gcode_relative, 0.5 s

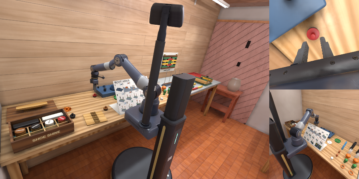R 656 195 84, 0 0 -100, -98 21 0, 32. Base. Camera -564 744 688, 68 -61 -39, -62 -77 12

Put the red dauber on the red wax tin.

G91 G1 X1.8 Y-2.5 Z-45.7
